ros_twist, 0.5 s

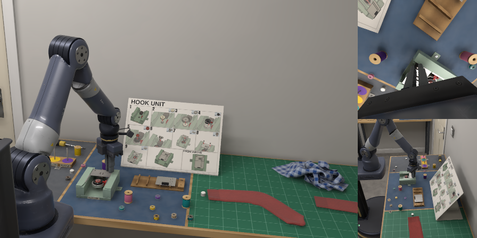R 442 -149 64, 0 -1 -100, -65 -76 0, 8. Base. Camera -907 -490 814, 93 6 -36, 8 -99 6

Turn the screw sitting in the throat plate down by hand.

twist: {linear: {x: 0.000, y: 0.000, z: 0.000}, angular: {x: 0.02, y: -0.01, z: -2.18}}
gripper: {position: 0.000}
cmd_vel: {linear: {x: 0.000, y: 0.000}, angular: {z: 0.000}}
